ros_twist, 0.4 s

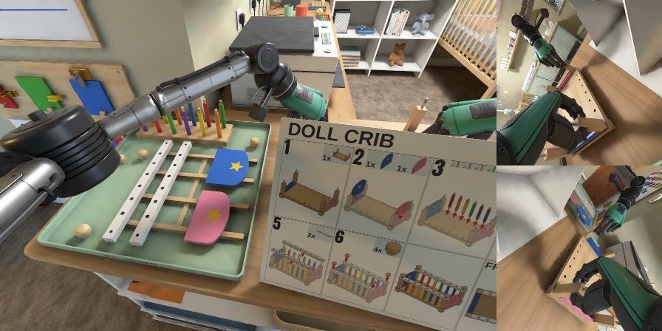R 623 -307 107, 29 -2 -96, 5 100 0, 17, tips 15 31 124, 24 63 125, 6 63 125, -10 43 56, -22 42 51. L 640 -18 109, 32 -2 -95, 5 100 0, 17, tips 14 -31 124, 23 -62 125, 6 -63 125, -10 -43 56, -22 -41 51. Base. Head 11 34. Camera 170 16 459, 69 16 -71, 19 -98 -4

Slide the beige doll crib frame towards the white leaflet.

right_twist: {linear: {x: -0.007, y: 0.009, z: 0.000}, angular: {x: 0.00, y: 0.00, z: 0.00}}
right_gripper: {position: 0.002}
right_thumb: {thumb_x: -0.001, thumb_y: -0.024, thumb_z: 0.009}
right_index: {index_x: 0.001, index_y: 0.011, index_z: 0.002}
right_middle: {middle_x: 0.000, middle_y: 0.011, middle_z: 0.004}
right_ring: {ring_x: 0.000, ring_y: 0.000, ring_z: 0.000}
right_little: {little_x: 0.000, little_y: 0.000, little_z: 0.000}
left_twist: {linear: {x: -0.005, y: 0.010, z: 0.000}, angular: {x: 0.00, y: 0.01, z: 0.00}}
left_gripper: {position: 0.002}
left_thumb: {thumb_x: -0.002, thumb_y: 0.021, thumb_z: 0.010}
left_index: {index_x: 0.001, index_y: -0.010, index_z: 0.006}
left_middle: {middle_x: 0.001, middle_y: -0.011, middle_z: 0.005}
left_ring: {ring_x: 0.000, ring_y: 0.000, ring_z: 0.000}
left_little: {little_x: 0.000, little_y: 0.000, little_z: 0.000}
cmd_vel: {linear: {x: 0.000, y: 0.000}, angular: {z: 0.000}}
head: {pan: 0.00, tilt: 0.00}
